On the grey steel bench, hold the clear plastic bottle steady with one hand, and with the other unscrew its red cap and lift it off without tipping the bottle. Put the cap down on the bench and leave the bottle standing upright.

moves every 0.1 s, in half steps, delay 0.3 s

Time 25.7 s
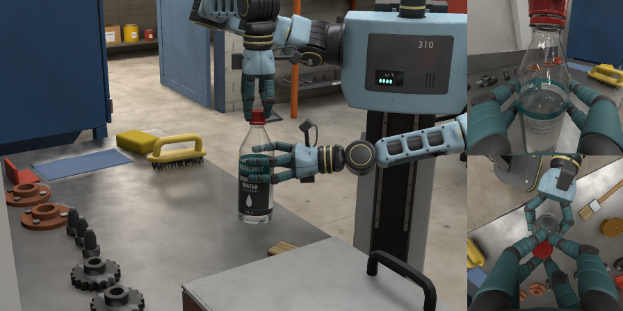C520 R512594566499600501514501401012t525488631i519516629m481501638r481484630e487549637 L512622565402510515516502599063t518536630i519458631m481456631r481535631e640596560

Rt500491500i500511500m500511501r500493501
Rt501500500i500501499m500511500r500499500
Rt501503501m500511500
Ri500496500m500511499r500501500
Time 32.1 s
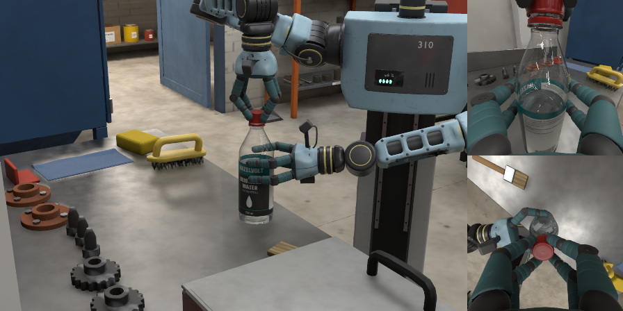C520 R511594565500600500400500503012t517483633i519511628m481512634r481489629e488546638 L512623565402510517517499599063t519536631i519457631m481456631r481535631e639594560

R503496503500362500500
R501496504501360502500
R503496503501364502500
R503496501501380502500
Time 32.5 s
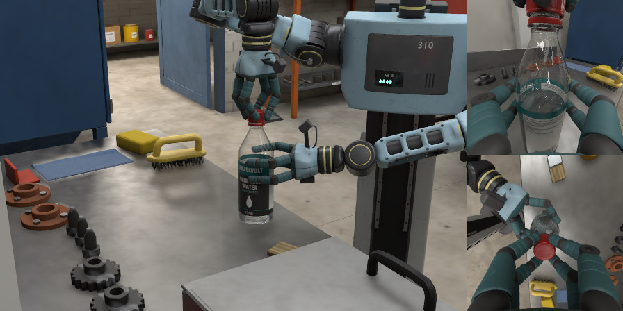C520 R511594565500600499429499429011t519485634i519512629m481511635r481489629e487549638 L512623565402511517517499599063t519536631i519457631m481456631r481535631e639594560

R503496501501402502500e499508492
R503490501501438502500
R503484503
R503484503
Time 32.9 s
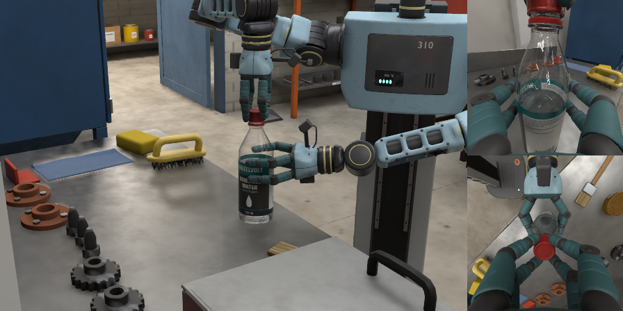C520 R511594565500600499498499400011t519485634i519512629m481511635r481489629e487549638 L512623565402511517517500599063t519536631i519457631m481456631r481535631e639594560

R503486503500498500500
hold
hold
hold
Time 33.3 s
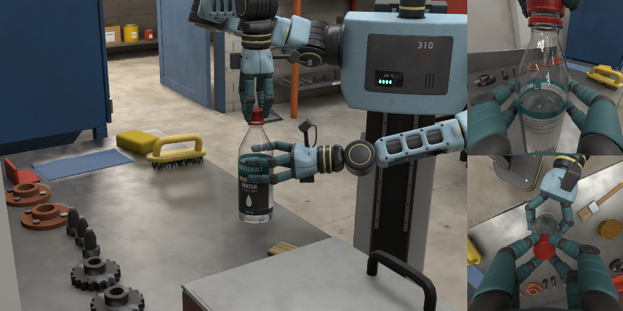C520 R511593565500600500518500402011t519485634i519512629m481511635r481489629e487550637 L512622565402510517517500599063t519536631i519457631m481456631r481535631e639594560

R503498503
R503504503
R503506503
R503502503
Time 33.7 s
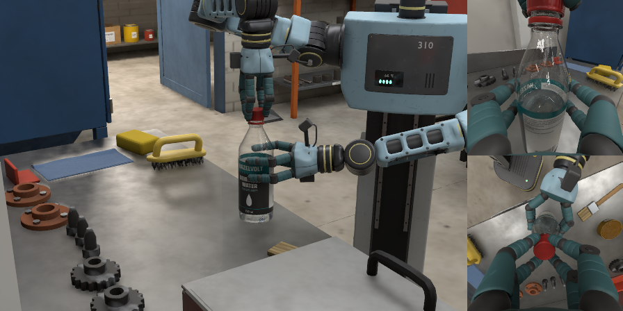C520 R511593565500600499518499402011t519485634i519512629m481511635r481489630e487550637 L512622565402510517517500599063t519536631i519457631m481456631r481535631e639594560

hold
hold
hold
Rt500482499i500511500m500516501r500486500
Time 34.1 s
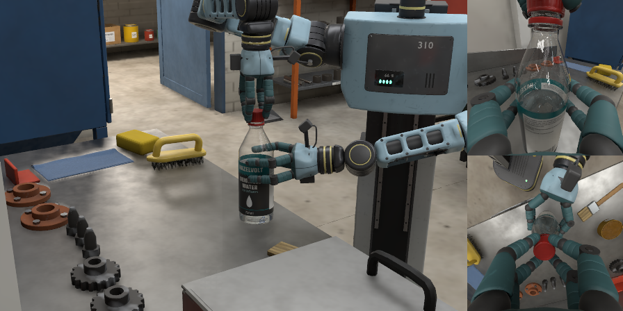C520 R511594565500600499518499402011t519485634i519512628m481511635r481489629e487550637 L512622565402511517517500599063t519536631i519457631m481456631r481535631e639594560

Rt500473498i500515500m500514500r500487499
Rt500473498m500512499r500489498
Rt500473496i500516500m500515499r500486499
Rt500491498i500518500m500511498r500486501
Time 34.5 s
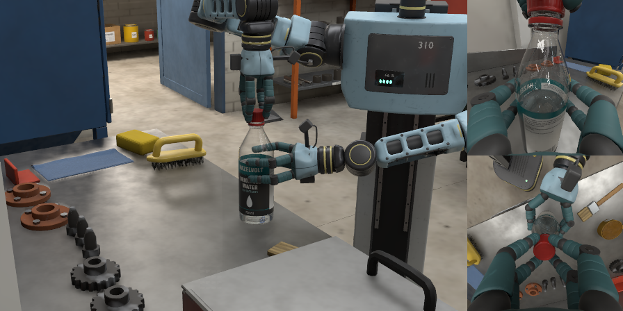C520 R511594565500600499518499402020t519478634i519515628m481516636r481485629e487550637 L512622565402511517517500599063t519536631i519457631m481456631r481535631e639594560

Rt500501499i500512501m500508497r500490502
Rt500508500i500506502r500496502
Rt500507501
Rt500504500m500500498
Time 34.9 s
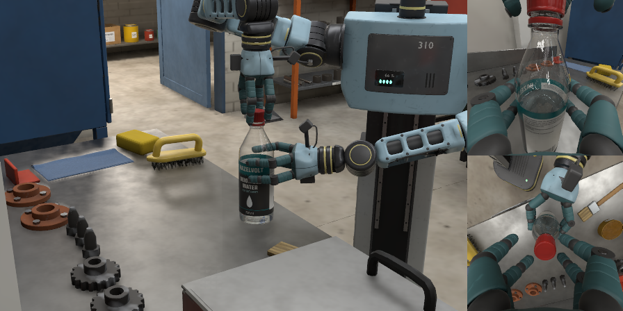C520 R511594565500600500518500402067t519451631i519534629m481531634r481469629e487550637 L512623565402511517517500599063t519536631i519457631m481456631r481535631e639594560

Rt500502500i500499501m500500499
hold
hold
R503498503500542500500t500506500i500494500m500495500r500505501
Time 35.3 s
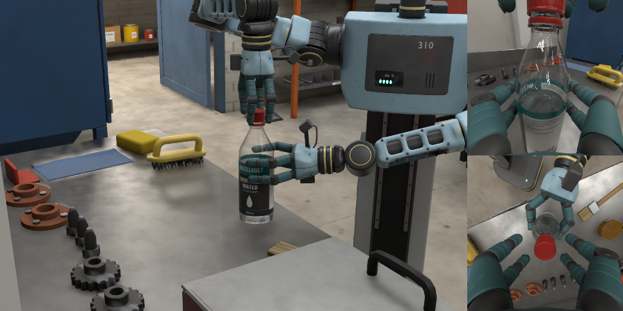C520 R511594565500600500518500402062t519459631i519538630m481533632r481467630e487550637 L512623565402511517517500599063t519536631i519457631m481456631r481535631e639594560

R506498504500584500500t500512500i500488500r500510501
R506498504500618500500t500512500i500488500m500495499r500505500
R506496504500626500500t500512500i500494500m500494500r500505500e503492497
R505496502500628500500t500505500i500495500m500495500r500503500
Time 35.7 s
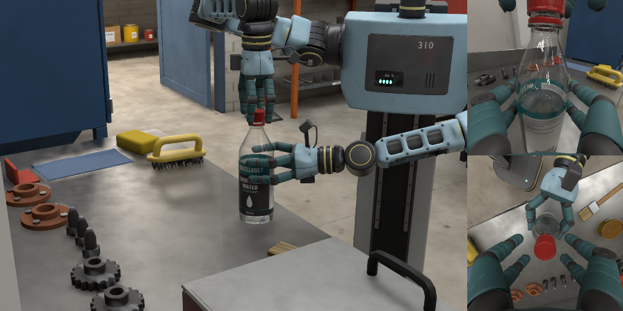C520 R511594565500600500507500400056t519463631i519535631m481531631r481469631e487549638 L512623565402511517517500599063t519536631i519457631m481456631r481535631e639594560

R506496500500628500500i500499500m500499500r500501500
R506498500500628500500t500510497i500483495m500485495r500517495
R504498499500628500500t500501500i500498500m500498500r500502500e505490496
R502498499500628500500t500511497i500483495m500482495r500517495
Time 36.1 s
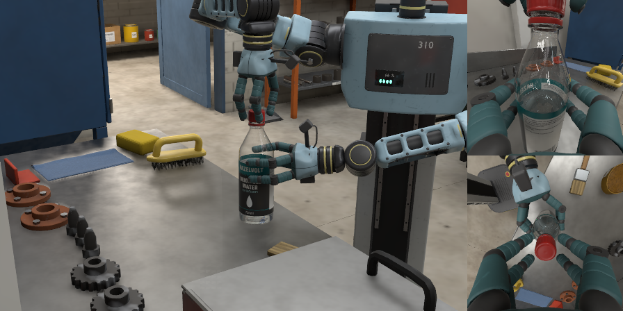C520 R512594566500600500438500421034t519475631i519526631m481525631r481475631e487548638 L512623565402511517517500599063t519536631i519457631m481456631r481535631e639594560

R502498499498628501500t500497501i500506502m500505502r500494502
R500498500498628501500t500497501
R501498502498628501500i500510503m500509502r500490502e504490500
R501498502500628500500i500505501m500505501
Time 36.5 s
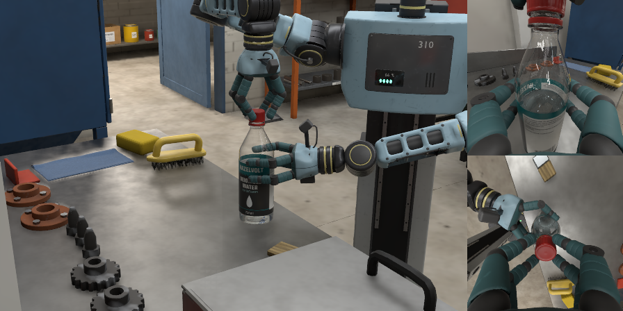C520 R512594565500600501401500486016t519482629i519515629m481516629r481485629e488546637 L512623565402510517517500599063t519536631i519457631m481456631r481535631e639594560

R501498504500630500500m500501500r500498500
R501498504500630500500e504490500
R501498504500628500500
R501498504500628500500
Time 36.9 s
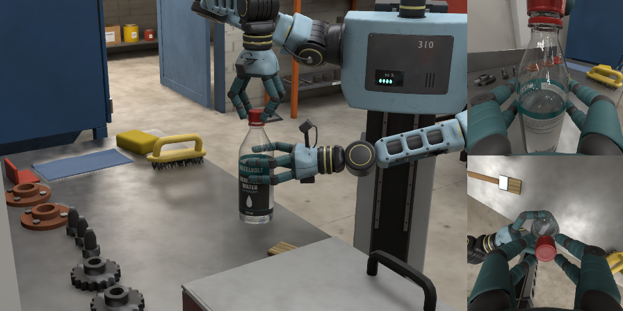C520 R512594565500600500418500558030t519477631i519523631m481524631r481476631e489544638 L512623565402510517517500599063t519536631i519457631m481456631r481535631e639594560

R501498504500620500500
R501498504500586500500
R503498503500546500500i500499500
hold
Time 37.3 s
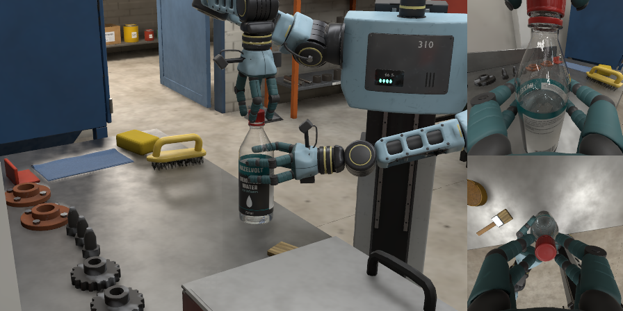C520 R511594565500600500481500598030t519477631i519524631m481523631r481477631e490542639 L512623565402510517517500599063t519536631i519457631m481456631r481535631e639594560

R503498503
hold
Rt500508500i500492500m500492500r500508500
Rt500513500i500479493m500486500r500521494
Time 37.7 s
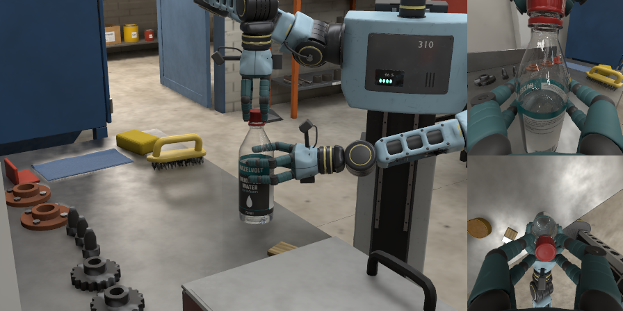C520 R511594565500600500510500600030t519477631i519523631m481523631r481477631e490541639 L512623565402511517517500599063t519536631i519457631m481456631r481535631e639594560

Ri500477491r500523491
Ri500478490m500491500r500522490
Rt500507499i500478488m500488498r500522488
Rt499509498m500483496
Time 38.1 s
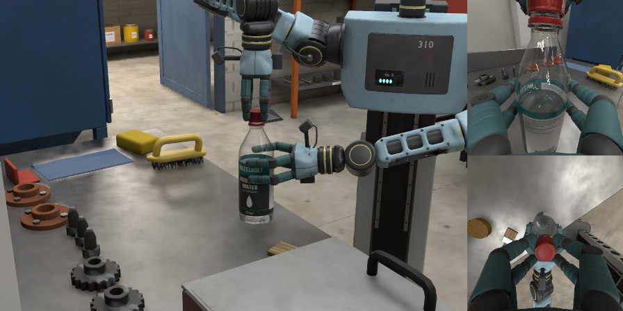C520 R511594566500600500510500600011t519486631i519513629m481516632r481486630e490541639 L512623565402511517517500599063t519536631i519457631m481456631r481535631e639594560

Rt499511498
Rt499513497m500485496
Rt499514495
Rt499515493
